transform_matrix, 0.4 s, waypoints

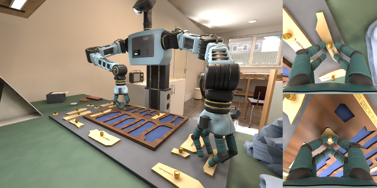R 345 21 46, -1 2 -100, -64 77 3, 7, tips 18 -11 131, 19 12 130, -19 5 129, -19 -6 128. L 494 539 38, 0 0 -100, 51 86 0, 21, tips 19 19 131, 19 -18 131, -19 -18 131, -19 18 131. Base. Camera 866 580 281, -77 -60 -20, -62 79 0
right matrix: -0.768 -0.640 -0.012 0.345 -0.640 0.768 0.024 0.021 -0.006 0.026 -1.000 0.046; gripper: 0.007; thumb: 0.018 -0.011 0.131; index: 0.019 0.012 0.130; middle: -0.019 0.005 0.129; ring: -0.019 -0.006 0.128
left matrix: -0.863 0.506 -0.003 0.494 0.506 0.863 0.001 0.539 0.003 -0.001 -1.000 0.038; gripper: 0.021; thumb: 0.019 0.019 0.131; index: 0.019 -0.018 0.131; middle: -0.019 -0.018 0.131; ring: -0.019 0.018 0.131
base: 0.000 0.000 0.000

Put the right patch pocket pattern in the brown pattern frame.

right matrix: -0.769 -0.640 -0.011 0.345 -0.640 0.768 0.025 0.020 -0.007 0.026 -1.000 0.054; gripper: 0.017; thumb: 0.018 -0.017 0.131; index: 0.019 0.018 0.131; middle: -0.019 0.012 0.129; ring: -0.019 -0.013 0.129
left matrix: -0.863 0.506 -0.003 0.493 0.506 0.863 0.001 0.539 0.003 -0.001 -1.000 0.038; gripper: 0.006; thumb: 0.019 0.010 0.131; index: 0.019 -0.011 0.131; middle: -0.019 -0.011 0.131; ring: -0.019 0.010 0.131
